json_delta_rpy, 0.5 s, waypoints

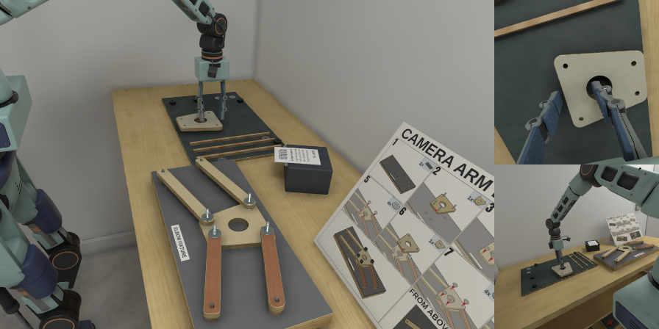R 602 150 47, -1 0 -100, -100 -1 1, 53. Base. Camera 302 -897 541, 33 78 -53, 93 -36 5

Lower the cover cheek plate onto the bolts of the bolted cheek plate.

{"arm": {"position": {"x": 0.1, "y": -0.1, "z": -6.5}, "rotation": {"roll": 0.0, "pitch": -0.1, "yaw": -0.5}, "grip": 0.23}, "base": {"forward": -0.1, "left": 0.1, "turn_left": 0.0}}
